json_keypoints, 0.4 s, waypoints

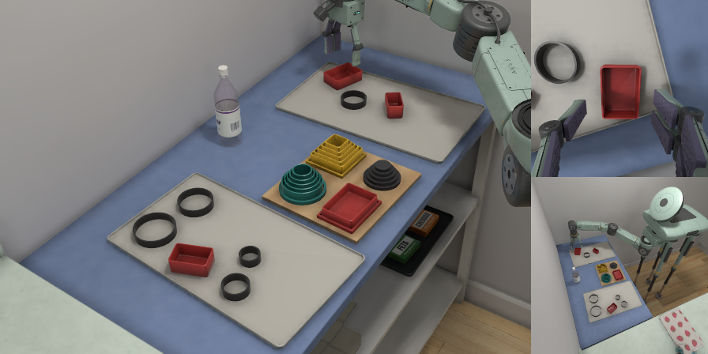R 803 -331 83, 0 0 -100, 94 -34 0, 77. Base. Camera 49 944 883, 49 -61 -62, -81 -59 -6
{"arm": {"points": [802.7, -331.7, 203.0, 757.2, -314.7, 83.0, 848.7, -348.1, 83.1]}, "base": [0.0, 0.0, 0.000]}

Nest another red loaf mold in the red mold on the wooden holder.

{"arm": {"points": [805.4, -330.0, 163.5, 763.8, -315.4, 43.3, 847.7, -345.9, 43.7]}, "base": [0.1, 0.0, 0.000]}
